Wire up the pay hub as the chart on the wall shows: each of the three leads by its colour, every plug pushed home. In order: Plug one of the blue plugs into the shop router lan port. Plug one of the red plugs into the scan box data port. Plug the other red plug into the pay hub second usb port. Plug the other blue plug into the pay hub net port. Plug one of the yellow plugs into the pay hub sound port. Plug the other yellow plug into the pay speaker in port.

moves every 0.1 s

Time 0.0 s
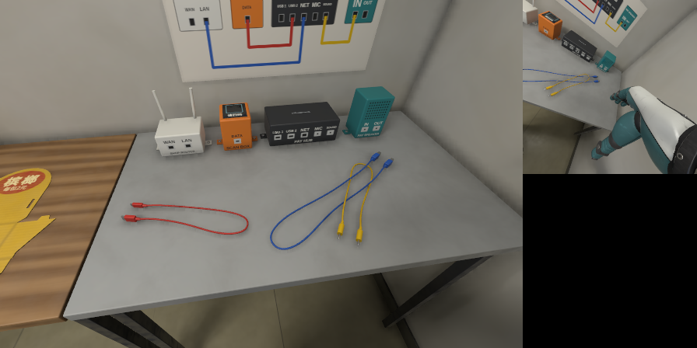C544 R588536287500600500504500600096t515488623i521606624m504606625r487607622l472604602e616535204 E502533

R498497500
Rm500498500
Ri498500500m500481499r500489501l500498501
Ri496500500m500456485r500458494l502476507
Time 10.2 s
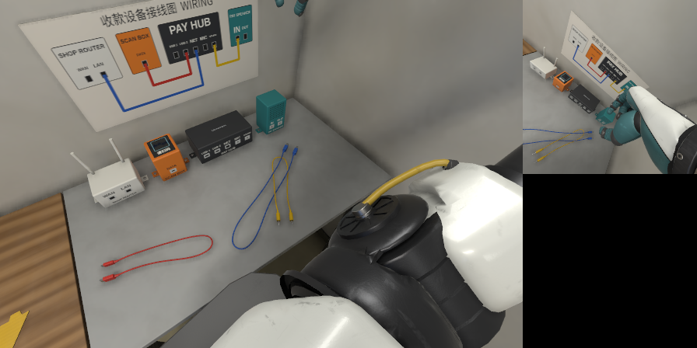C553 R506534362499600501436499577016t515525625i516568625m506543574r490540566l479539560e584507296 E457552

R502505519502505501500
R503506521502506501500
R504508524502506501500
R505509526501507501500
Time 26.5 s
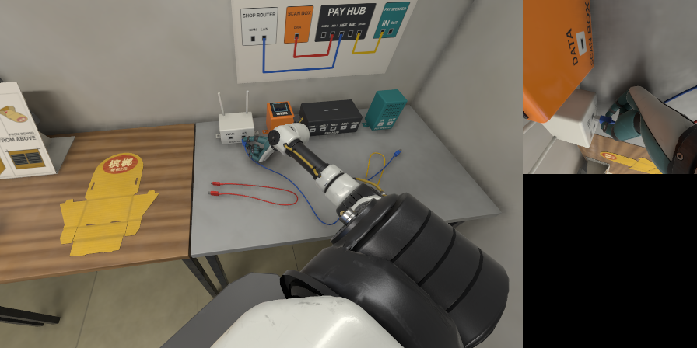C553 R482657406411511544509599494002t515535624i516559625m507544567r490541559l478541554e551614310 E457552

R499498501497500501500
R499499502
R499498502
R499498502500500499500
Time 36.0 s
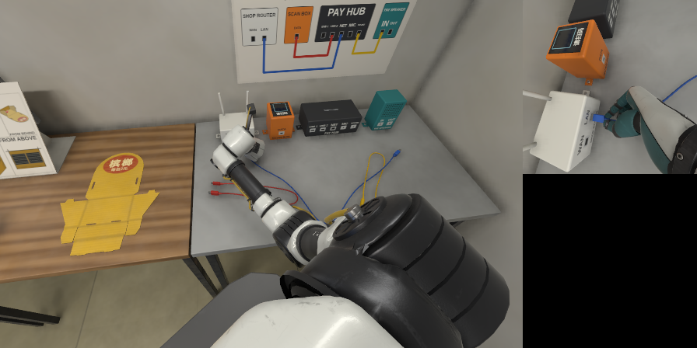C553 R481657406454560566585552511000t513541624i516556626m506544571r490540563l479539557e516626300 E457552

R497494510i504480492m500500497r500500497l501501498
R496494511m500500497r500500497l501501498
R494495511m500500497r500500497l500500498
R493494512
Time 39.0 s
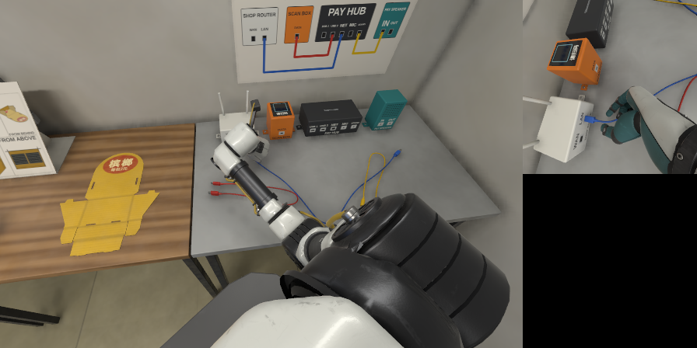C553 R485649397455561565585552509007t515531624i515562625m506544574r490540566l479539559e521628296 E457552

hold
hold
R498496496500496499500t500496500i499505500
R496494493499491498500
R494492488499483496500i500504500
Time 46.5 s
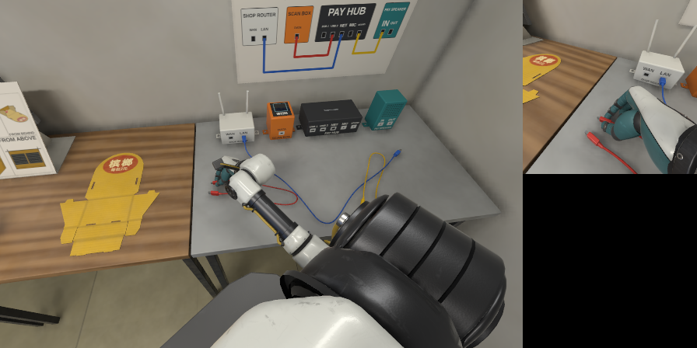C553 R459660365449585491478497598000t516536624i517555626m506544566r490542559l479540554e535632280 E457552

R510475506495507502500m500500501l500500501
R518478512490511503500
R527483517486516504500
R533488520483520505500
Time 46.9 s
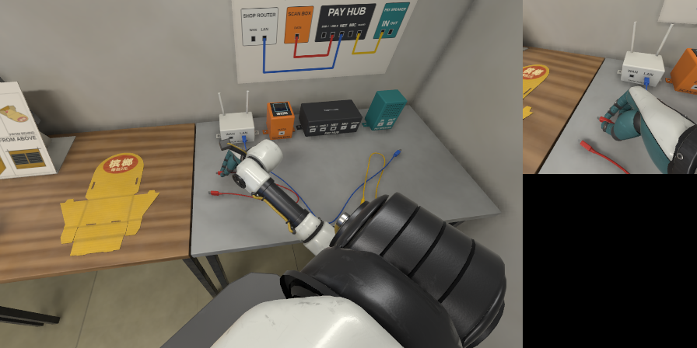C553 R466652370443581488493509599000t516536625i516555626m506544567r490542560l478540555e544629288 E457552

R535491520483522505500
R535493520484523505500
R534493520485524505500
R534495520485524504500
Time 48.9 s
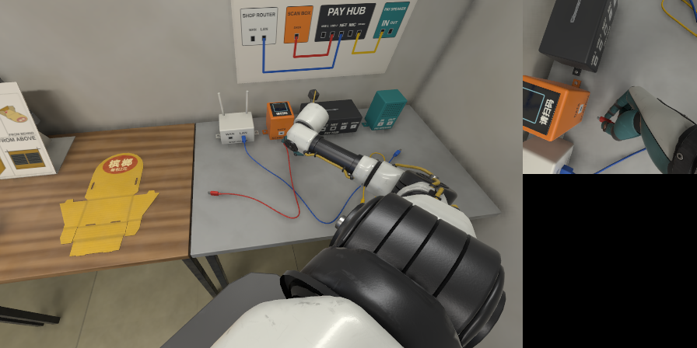C553 R519652402437565542575565511000t516536624i516555626m506544567r490542560l478540555e572601309 E457552

hold
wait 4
R500500501500501505500
R500502503499503511500
R500504506499506518500
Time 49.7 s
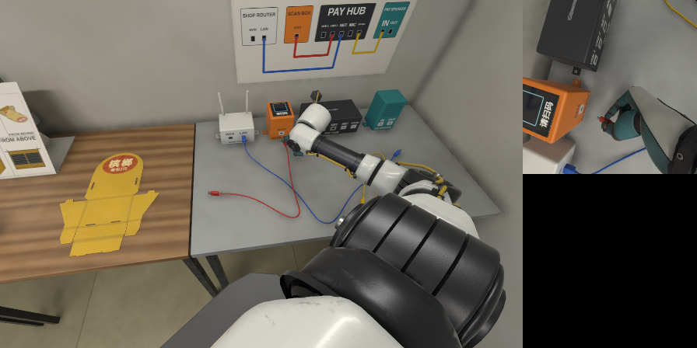C553 R519653402434561543571570509000t516536624i516555626m506544567r490542560l478540555e574599309 E457552

R499506507499507523500
R499507507499508525500t502505499
R499506507499509526500i501495498
R498506507499509526500t502506498i501494497m500500499r500500499l501500499
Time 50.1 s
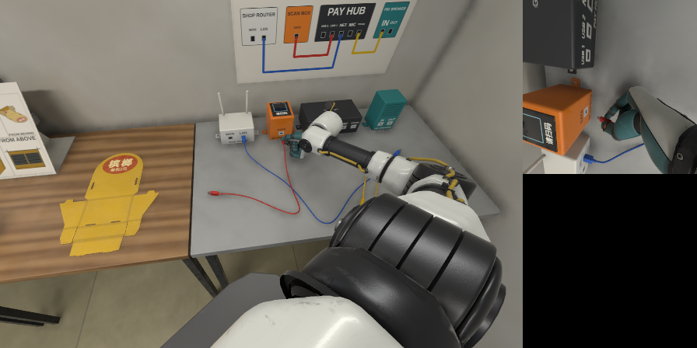C553 R518655406423540550548588503000t516536625i516555626m506544567r490542560l478540555e577594309 E457552

R499507508499508525500t502507498i501493497r500500498
R498506509500506520500t501508497i501492497m500500497r500501498l500501498
R497504510500505515500r500501498l500501498
R497502508499503508500t501507498i501493498r500501498
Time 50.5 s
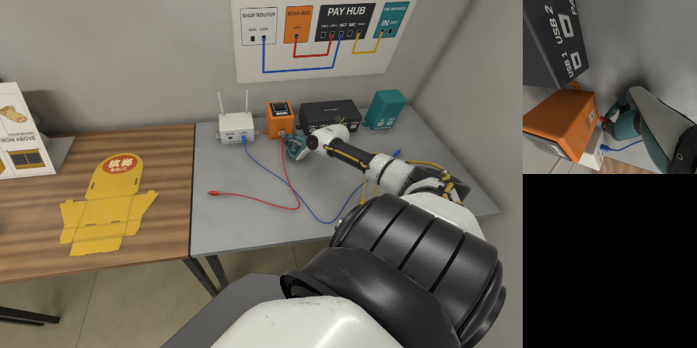C553 R517657410420513558515599498000t516536624i516555625m506544565r490542558l478541553e575597309 E457552

R498501505499501503500t501504499i501496499r500500499
R499500503t501503499m500500501r500499501l501499501
Rm500500502r500499502l501499502
Rm500500503
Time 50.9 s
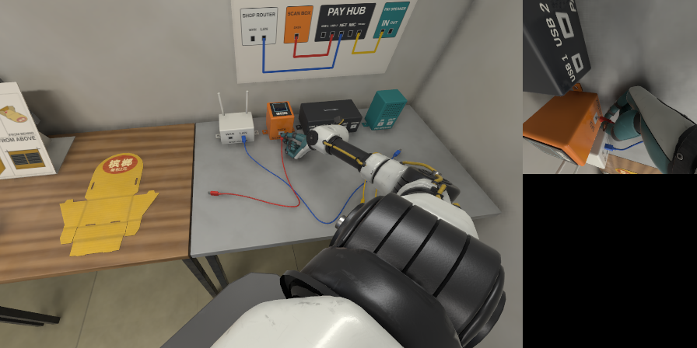C553 R517658412420511559512599497000t516536624i517555625m506544565r490542558l479541553e572599310 E457552

R499498499
hold
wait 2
R499498500499500500500
R498498501498500500500
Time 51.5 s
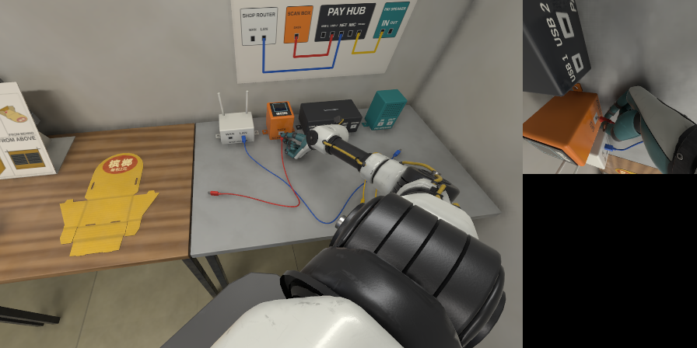C553 R517658413420512559512599497000t516536624i517555625m506544568r490542559l479540554e572599310 E457552

R498497501
R498498501
hold
R498498501
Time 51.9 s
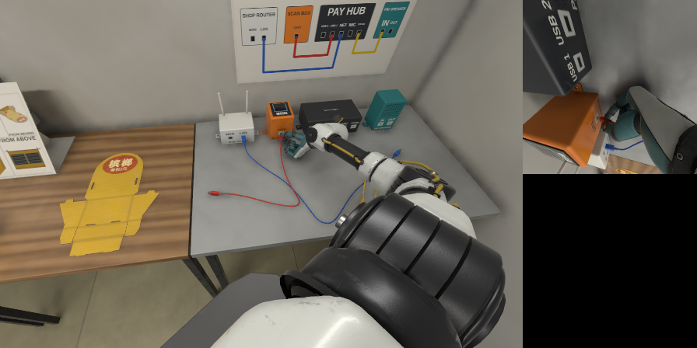C553 R517658413420513559512599496000t516536624i517555625m506544568r490542559l479540554e571599311 E457552

R497498501
hold
R497498501
Rt502506499i501494498
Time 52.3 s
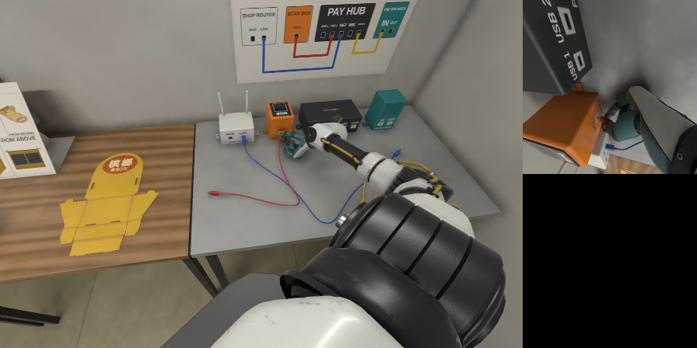C553 R516658414420513559512599496000t516536624i517555625m506544568r490542559l479540554e570600311 E457552

Ri501493498m500500499
Ri500494498l500500499
Rt502506498m500500498r500501499
Rt502507498i501493497l500501499
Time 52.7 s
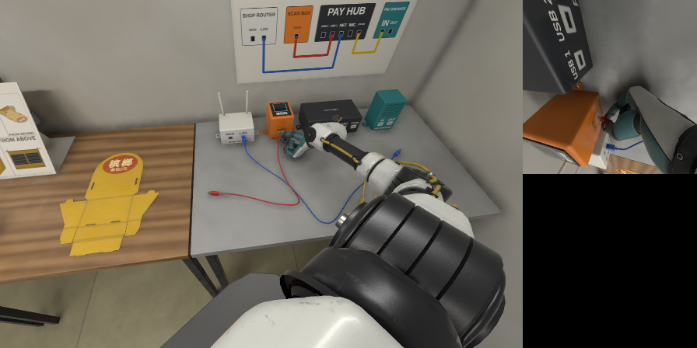C553 R516658414420513559512599496000t516536624i516555625m506544567r490542559l479540553e570600311 E457552

Rt502508498i501492497m500501498r500501498l500501499
R498498500498500501500t502513496i502488495
R498498500496500502500t503516494i503484493m500500498l500500499
R499498501494500503500m500500498r500500499l500500499
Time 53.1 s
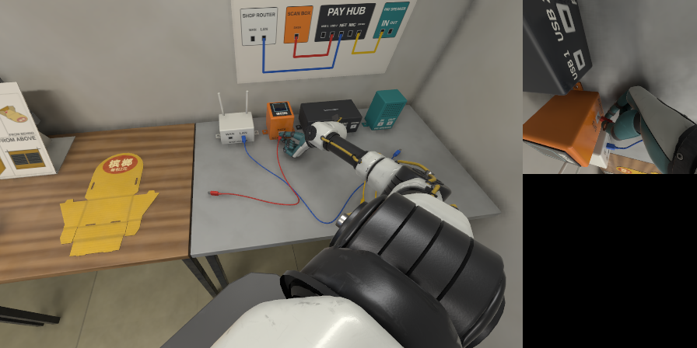C553 R516658414420513558511599493000t516537624i516554625m506545565r490543557l478541552e570600312 E457552

R500497501493499504500t503516494r500501499
R500497502494499503500
R501497502496498501500
R501498502498497500500
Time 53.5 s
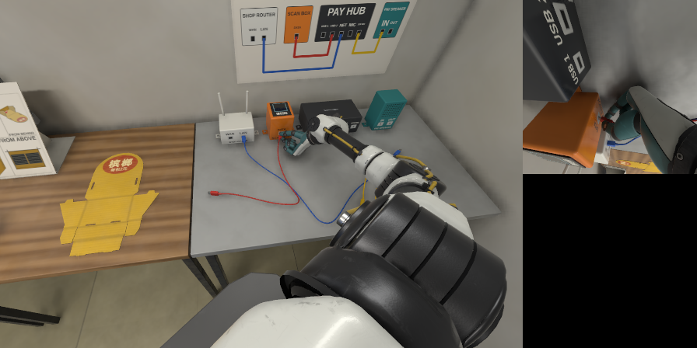C553 R516658415418514556507599485000t516537624i516554625m507545563r490543557l478541551e568599314 E457552

R502498502499496500500
R502498502499497500500
R503498503499497500500
R503497503499497500500
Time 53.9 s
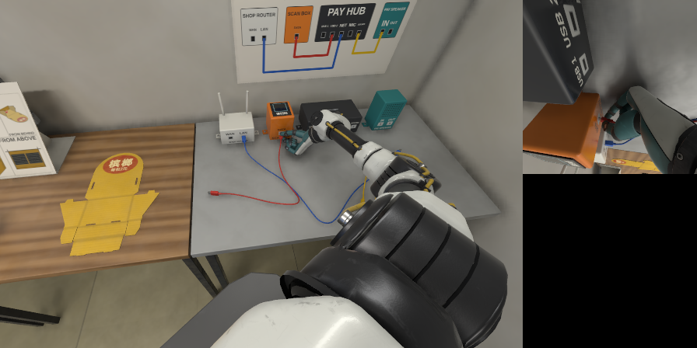C553 R517658415416515552508598484000t515537624i516554625m507545563r490543557l478541551e566599316 E457552

R502497503499497500500
R501497503500498500500
Rt506515495r499500499
hold
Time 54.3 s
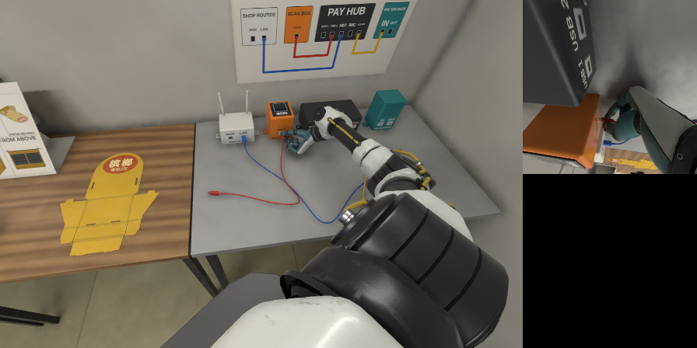C553 R518658415414515548508598483000t514537624i516555625m507545563r490543556l478541551e564599318 E457552

hold
R500497504t507517494i503482493
R501498505502501500500t507518493i503481492
R501498505t508518493
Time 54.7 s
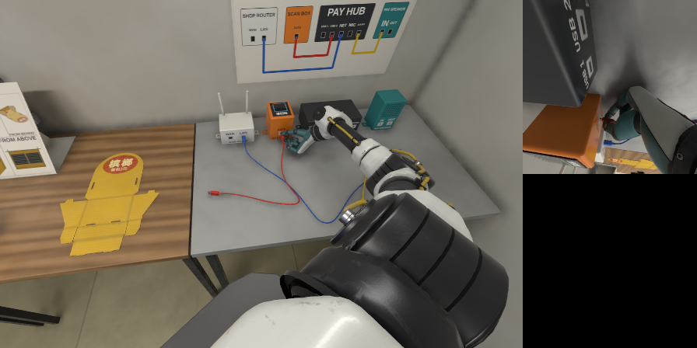C553 R518658416414515549508598484000t516538624i517555625m507545563r489543556l478541551e564599318 E457552

R500498504502500500500i503480491
R499497503t502517493i496482491
hold
hold
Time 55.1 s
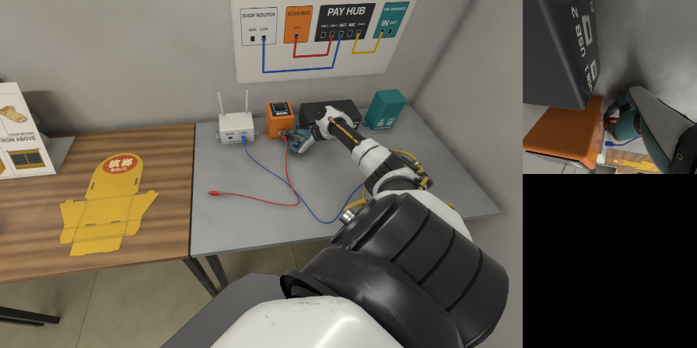C553 R518658416414514549508599485000t513539623i520555625m506545563r489543556l478541551e563599318 E457552

hold
R497496501499501500500
R496495502497501500500t506525489i502472486
R496494503495500499500t506528487i502469483
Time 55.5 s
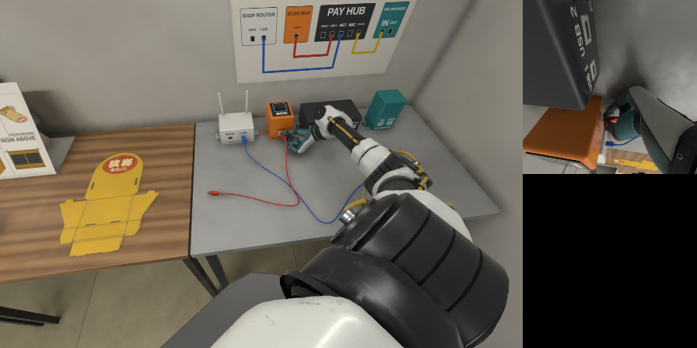C553 R518658416414515549508598484000t512540623i520555626m506545563r489543556l478541551e563599318 E457552

R495494504494500499500t507528486i503468482
R494494504494500499500t508528486
R493493505495500500500
R493493506495500500500
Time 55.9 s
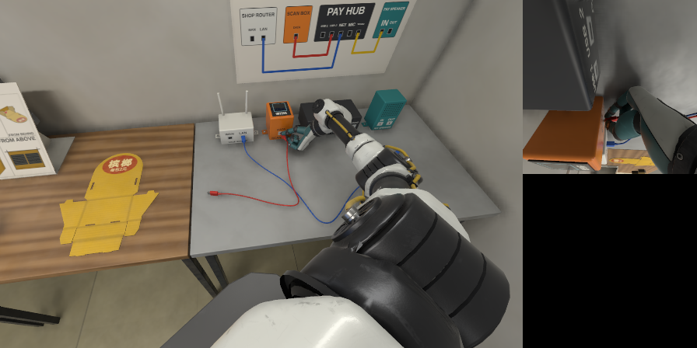C553 R518657417414521547509596474000t509542622i517556626m506545563r489543556l478541551e558598322 E457552

R492493506495500499500
R492492507496500499500
R491492507497500500500
R491492506498500501500
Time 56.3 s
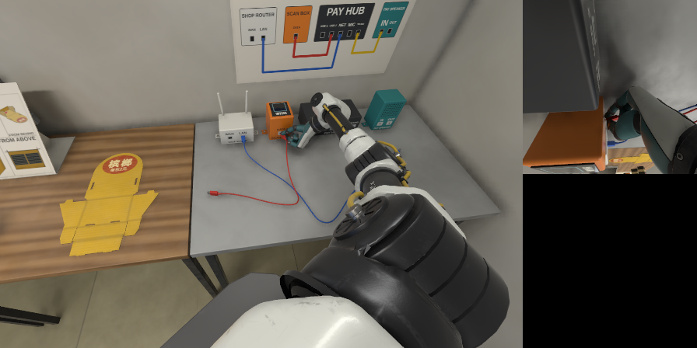C553 R518657418415526545511594467000t508544621i517557626m506545563r489543556l478541551e553598325 E457552

hold
hold
hold
hold
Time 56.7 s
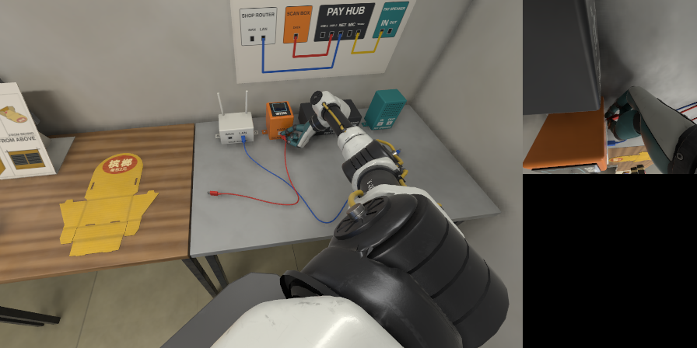C553 R517657418414527544511593465000t507545620i517557626m506545563r489543556l478541551e552597326 E457552

hold
R493494503
R494495502t510517493i505471486l500501499
R497496500501500500500t509513496i503475489
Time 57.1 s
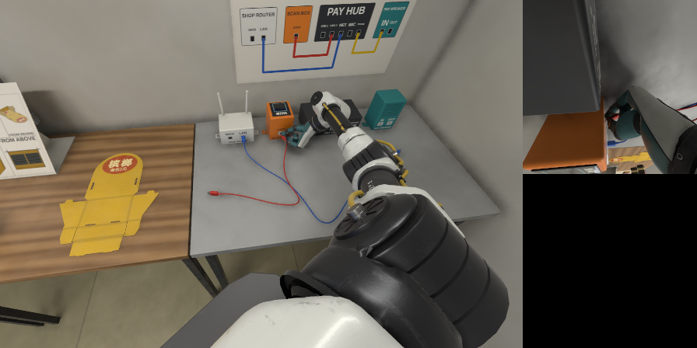C553 R518657418414526545511593466000t507545620i517557626m506545563r489543556l478542551e552597325 E457552

R499496498500500500500t509509498i503479492
R500496493t509507499i502481493
R501496488t508506499i501483494
R501495484502499496500
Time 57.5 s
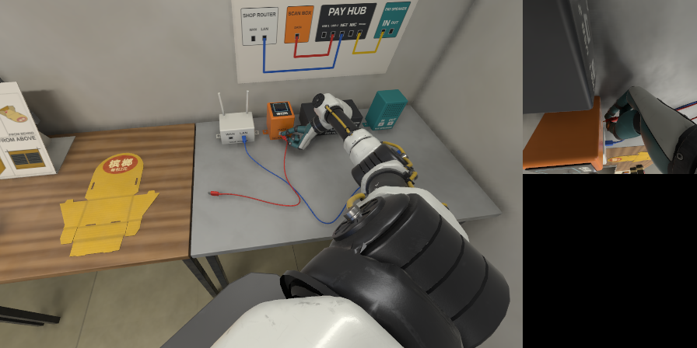C553 R519657415415527545511593465000t507540623i516555626m506545563r489543556l477542551e557597323 E457552

R502495484503497490500t508505499i501490497
R500496486505495483500t508503500i501494498m500500501r500500501l501499501
R498497489506494479500m500499502r500499502l501499502
R497498490507494476500m500499503r500499503l501498503
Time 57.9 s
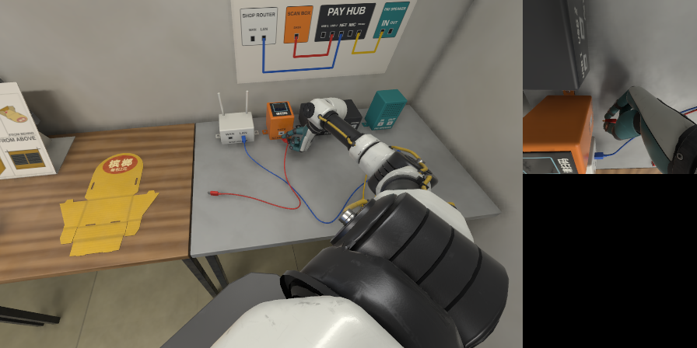C553 R519657410420544541536589474000t512537624i516555626m506544564r489543557l478541552e565597318 E457552

R497498490507494475500t503506498m500499503r500499503
R497498490507494475500t501507498i501493498
R497498490507494476500t501508498
R496498491508494475500t501509497i501491497m500501499r500500499
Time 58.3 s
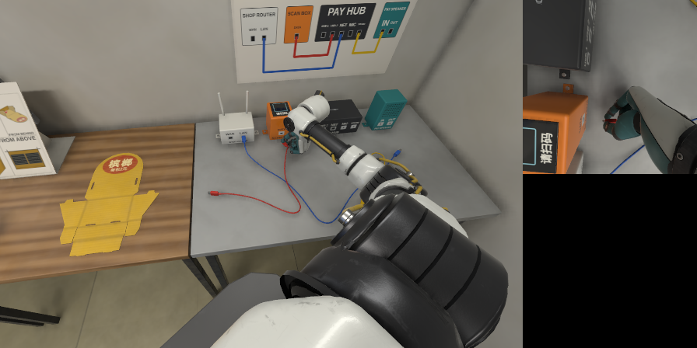C553 R519657407437566540567573487000t511537624i516555626m506544567r490542559l478540554e562604314 E457552

R496498491508494475500m500501498l501501499
R496499490507494475500t502510497i502490496r500501498l501501498
R496499490507494475500m500500498r500501498
R496500490508494475500m500500498r500501498l500501498
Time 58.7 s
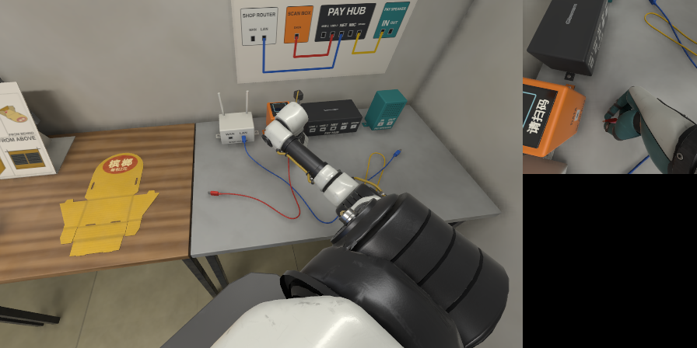C553 R519658404456579543587549498000t510537624i517554626m507545565r490543558l479541552e551615310 E457552

R496500490508494475500i501491497
R496501489507494475500
R496502489507494475500
R496502491506495479500
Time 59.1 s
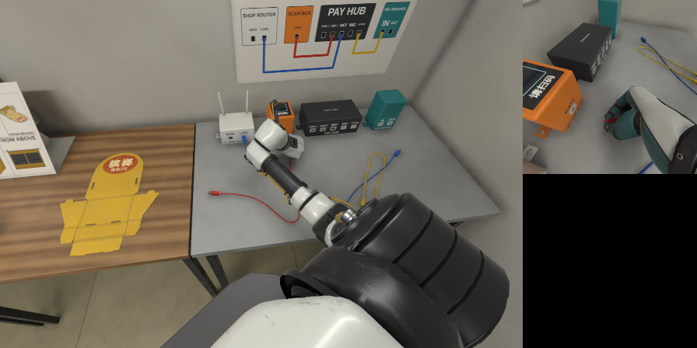C553 R518659399484586549599512511000t510538624i516555626m507545563r490543556l478542551e538623303 E457552

R497504493505496483500
R498506496503498491500t502508498i501491497
R500508497502499496500t502507498i501492497m500500501l500500501
R500507499501500499500t503505499i501495498m500500502r500499502l501499502
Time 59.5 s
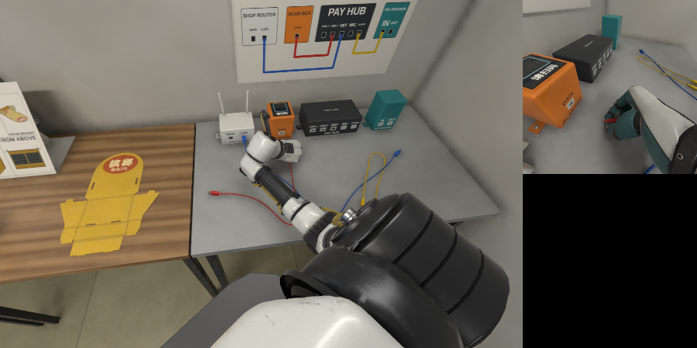C553 R518662398493585552599500514000t510537624i516554626m507545564r490543556l478542551e533626299 E457552

R500505499t503504499i501496499
Rt501501500i500499500m500500499r500500501l501500500
Rt500499500i500501500r500501499l500501499
Rt499496500i499502499
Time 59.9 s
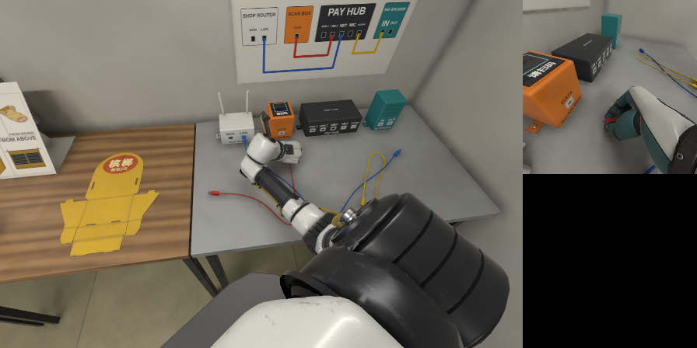C553 R518663399493585552599500513000t510537624i516556626m507545563r490543557l478542552e532627299 E457552

Rt499494500i499504499l500500499
Rt502486500i499513499m500500502r500498503l500498502
Rt504485500m500499507r500499503l500499503
Rt504486500i499508500m500500506r500497505l500499504
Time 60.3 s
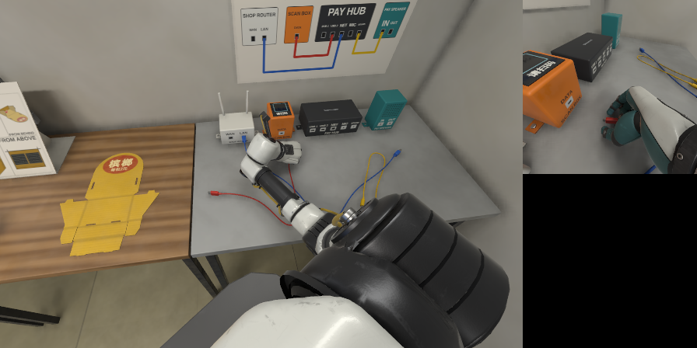C553 R518663398493585552599500513016t513524624i515568625m507544567r490542560l478540554e532627298 E457552

Rt504491500i500501500m500500503r500497504
Rt502501500m500500502r500498504
Rt500505500m500500502r500500502l500500502
Rt499507500r500500502
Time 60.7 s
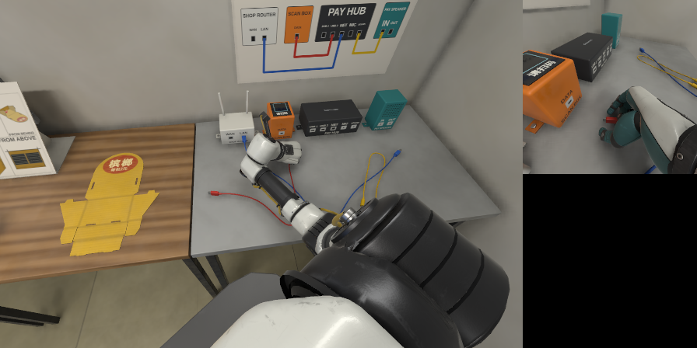C553 R518663398493585552599500513018t515523624i515568625m507544570r490539564l478540556e532627298 E457552

Rm500500502r500500502
Rm499500502r500500502l501500502
Rr500501501l501499502
Rm500500502l501499502
Rm500500502
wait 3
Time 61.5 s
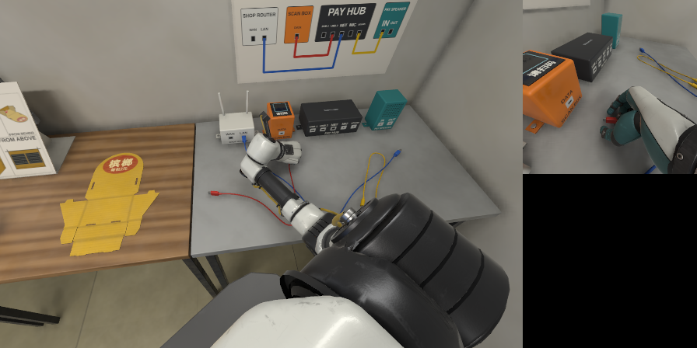C553 R518663398493585552599500513014t515526624i515568625m506544574r490540566l479539559e532627298 E457552

R500496499
R500494499
R499490499
R498486497
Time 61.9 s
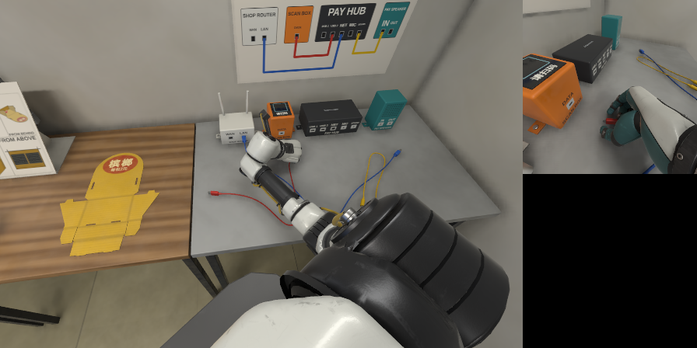C553 R518660398493585552599500513014t515526624i515568625m506544574r490540566l479539559e533626299 E457552

R495480494
R492478491
R489477489
R488478488
